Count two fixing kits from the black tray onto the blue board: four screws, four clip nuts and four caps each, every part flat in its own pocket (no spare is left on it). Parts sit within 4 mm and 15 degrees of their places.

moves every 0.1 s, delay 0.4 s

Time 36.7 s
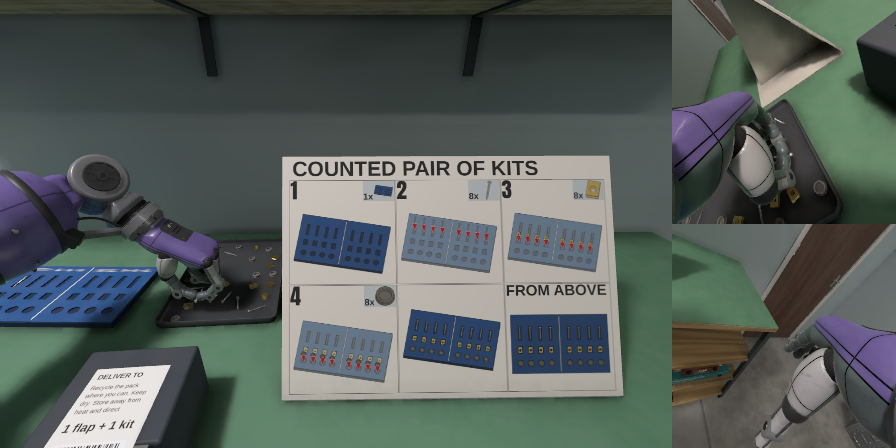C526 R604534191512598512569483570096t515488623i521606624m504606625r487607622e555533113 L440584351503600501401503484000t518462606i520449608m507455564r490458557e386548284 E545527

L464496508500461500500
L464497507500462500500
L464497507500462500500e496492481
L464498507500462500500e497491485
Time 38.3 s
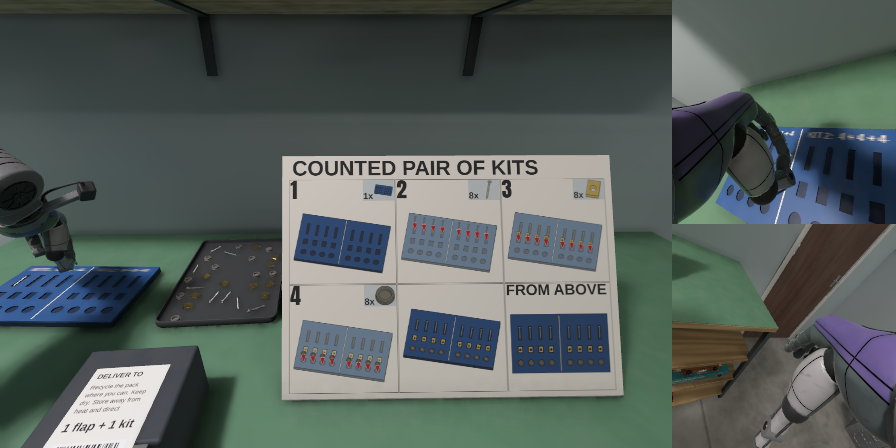C526 R604534191512598512569483570096t515488623i521606624m504606625r487607622e555533113 L377579363498600503577503436000t518462606i520449608m507455564r490458557e382539272 E545527

L479513504499476501500
L489511502500486501500
hold
hold
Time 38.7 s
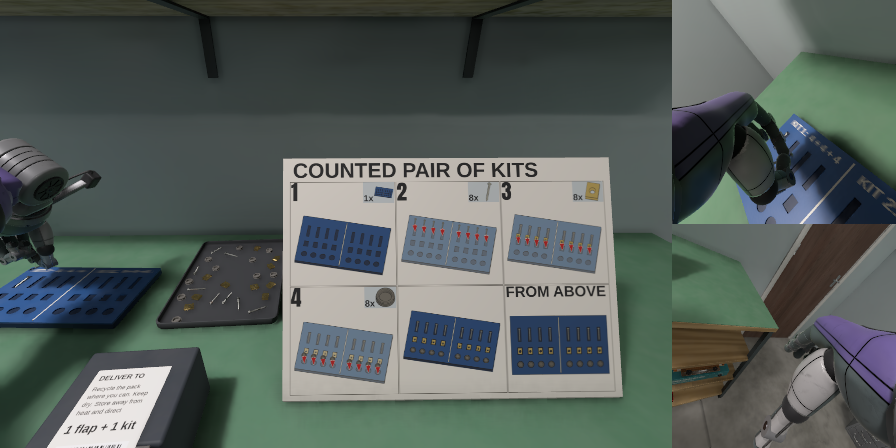C526 R604534191512598512569483570096t515488623i521606624m504606625r487607622e555533113 L362583367497600501599503486000t518462606i520449608m507455564r490458557e387539287 E545527

L500500500
hold
L500504502
L500511504499500499500
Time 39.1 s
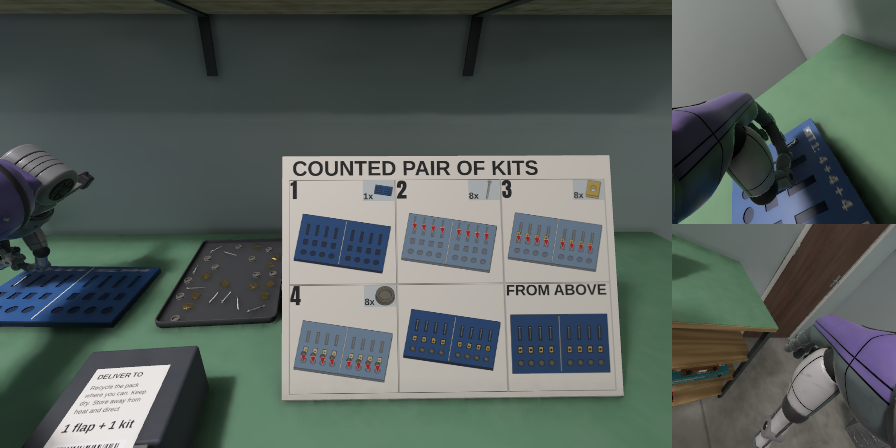C526 R604534191512598512569483570096t515488623i521606624m504606625r487607622e555533113 L359586367496600501600504499000t518462606i520449608m507455564r490458557e389538290 E545527

L500513504
L500511503
L500506501
hold
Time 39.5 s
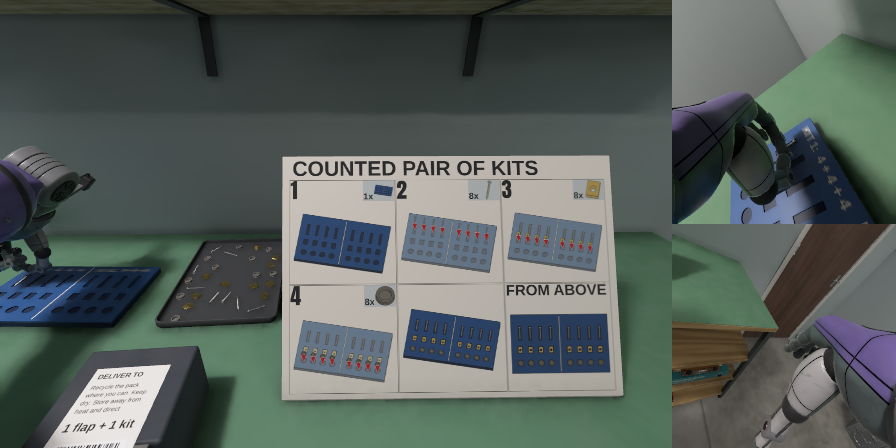C526 R604534191512598512569483570096t515488623i521606624m504606625r487607622e555533113 L359589368497600500600503499000t518462606i520449608m507455564r490458557e389539291 E545527

hold
hold
Lt500498499i500502498
Lt500499500i500501500
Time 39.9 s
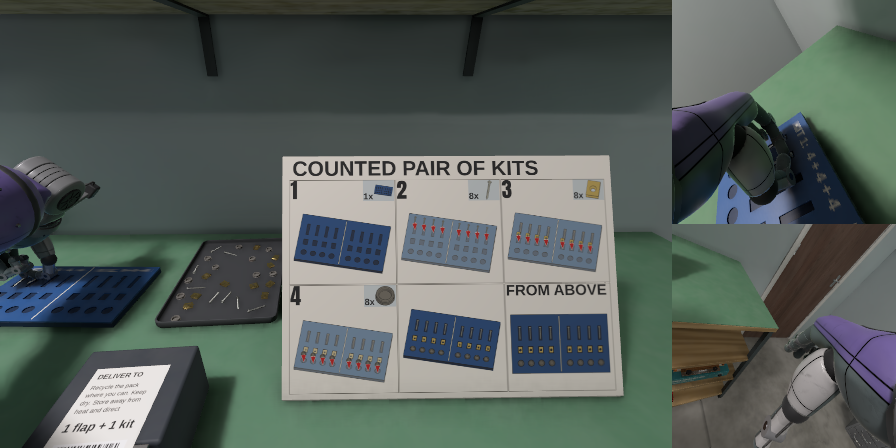C526 R604534191512598512569483570096t515488623i521606624m504606625r487607622e555533113 L359591368497600500600503499000t518462606i520449608m507455564r490458557e390539292 E545527

Lt500501500i500499500
L500499500t500502500i500498500
L500495500t500503500i500497500
L501491499500501500500t500507500i499490500m500501504r500501504
L507486499500506500500t500511501i498486500m500500506r500501505
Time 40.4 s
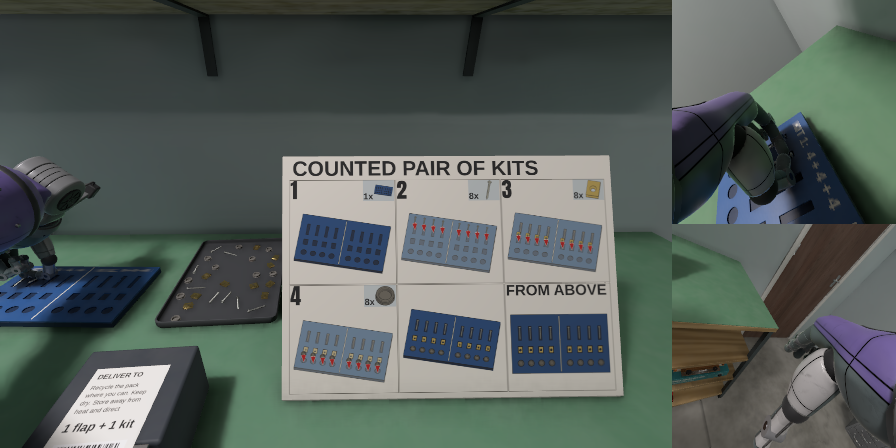C526 R604534191512598512569483570096t515488623i521606624m504606625r487607622e555533113 L359591368497600500600503499000t518462607i520449608m507455564r490458557e390539292 E545527

L517483499500512500500t499516500i497483499m500500506r500502506
L532483498500522500500i498487499m500500506r500501505
L545485496500531500500t499506500e488501474
L551488495500536499500i499497500r500500502e489504473
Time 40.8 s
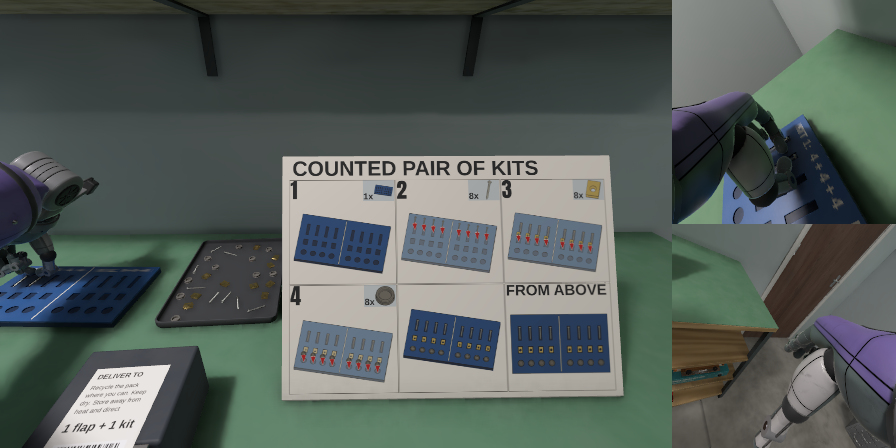C526 R604534191512598512569483570096t515488623i521606624m504606625r487607622e555533113 L361587368497600500600503495006t517469607i519439608m507456567r490459560e389538291 E545527

L553492496500537499500t500499500m500500501e491504475
L553495496500537499500r500500501e494503482
L553496496500537499500e495503484
L552498496500537499500m500500501e497503489
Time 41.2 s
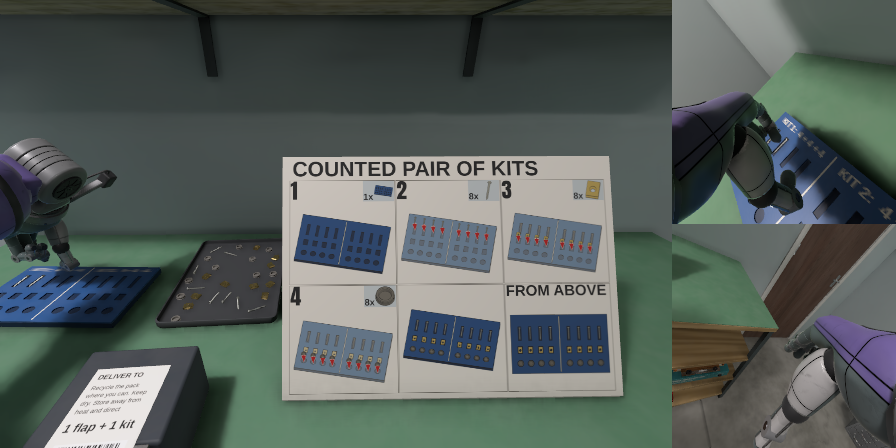C526 R604534191512598512569483570096t515488623i521606624m504606625r487607622e555533113 L378581367496600501589504455024t516481607i517426607m507456573r490460565e385539281 E545527

L552499496500537499500e498503492
L552500496500537499500e499503495
L552501496500537499500e500503499
L552503496499537498500e501503504
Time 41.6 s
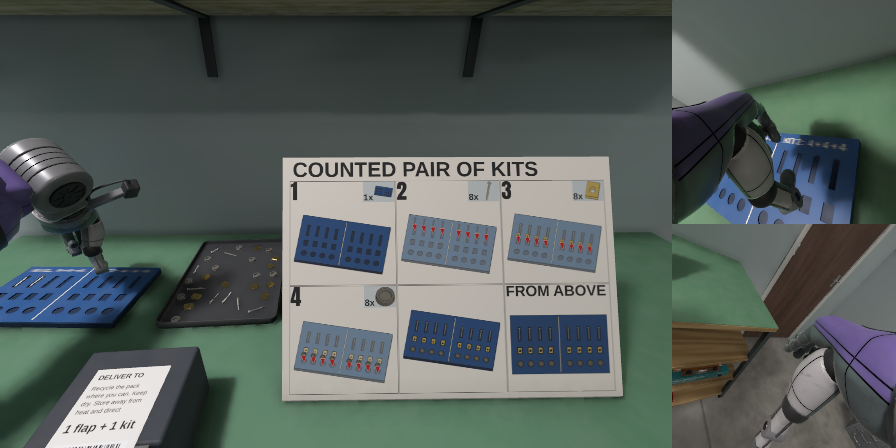C526 R604534191512598512569483570096t515488623i521606624m504606625r487607622e555533113 L400579365497600503553504415023t517480607i516426607m507456574r490460566e382540274 E545527

L554504496499537498500e502503509
L552507496500536499500e505503515
L551510496500536499500e506502518
L537513497500527499500
